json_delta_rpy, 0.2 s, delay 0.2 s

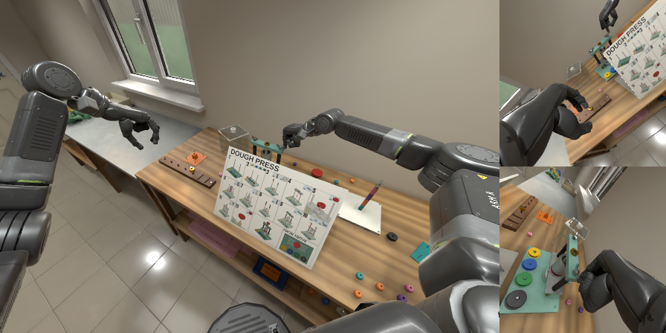R 612 -334 209, 17 6 -98, 90 39 18, 0, tips 21 44 81, 17 51 126, 6 43 74, -10 40 66, -22 38 60. L 588 174 338, 0 0 -100, -58 82 0, 27, tips 15 -26 125, 24 -68 125, 6 -68 125, -10 -40 66, -21 -39 59. Base. Head -15 42. Camera 81 -26 639, 71 -19 -68, -26 -97 0

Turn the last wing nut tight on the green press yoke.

{"right": {"position": {"x": 0.2, "y": 0.3, "z": 0.1}, "index": {"index_x": 0.3, "index_y": -1.4, "index_z": -0.7}}, "left": {"position": {"x": 0.1, "y": 0.5, "z": -0.1}}}
